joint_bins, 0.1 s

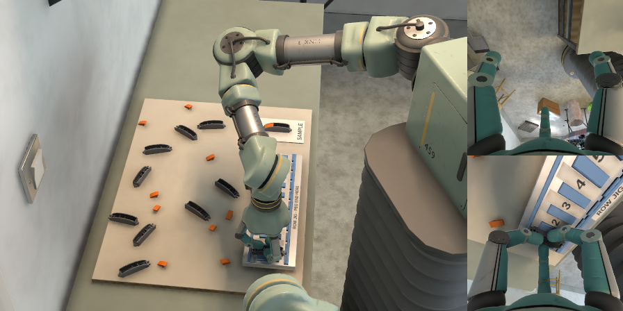R joints 74 38 -102 122 -140 95 86, 370 -148 861, -2 0 -100, -89 45 2, 12, tips 0 -12 130, 14 5 133, -15 5 133. L joints 106 48 -97 93 -117 115 -83, 522 293 1106, 0 0 -100, 0 -100 0, 142, tips 0 82 147, 71 -41 147, -71 -41 147. Torso joints 428. Base. Camera 722 750 2113, -21 -67 -71, -95 31 -1

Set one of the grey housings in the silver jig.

128 128 128 128 128 128 128 0 128 128 128 128 128 128 128 128 128 128 128 128 128 128 128 128 255 128 128 128 128 128 128 128 128 128 128 128 128 128
